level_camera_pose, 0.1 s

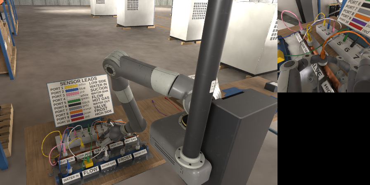R -212 810 946, -83 54 13, 16 0 99, 18, tips 0 -22 158, 30 122 159, 0 19 160, -30 123 159. Base. Camera 898, 1 45 89, 100 -3 0
R447702486417554513516500599018t500500500i500500500m500500500r500500500 B500500500

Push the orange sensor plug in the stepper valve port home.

R446702487417554513516500599019t500499500i500502497r500501499
